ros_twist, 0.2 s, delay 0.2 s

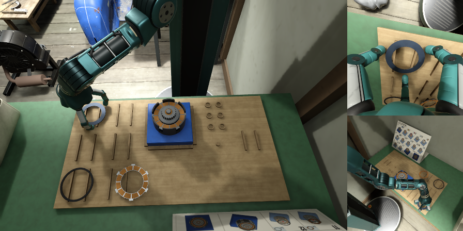R 402 -283 854, 0 1 -100, 7 100 1, 99, tips 0 -58 152, 50 29 153, -50 29 152. Base. Camera 645 93 1450, -45 -12 -89, -24 97 -1

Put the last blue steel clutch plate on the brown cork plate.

twist: {linear: {x: 0.000, y: 0.000, z: 0.000}, angular: {x: 0.00, y: 0.00, z: 0.00}}
gripper: {position: 0.072}
thumb: {thumb_x: 0.000, thumb_y: 0.024, thumb_z: 0.000}
index: {index_x: -0.015, index_y: -0.006, index_z: 0.000}
middle: {middle_x: 0.015, middle_y: -0.006, middle_z: 0.000}
cmd_vel: {linear: {x: 0.000, y: 0.000}, angular: {z: 0.00}}
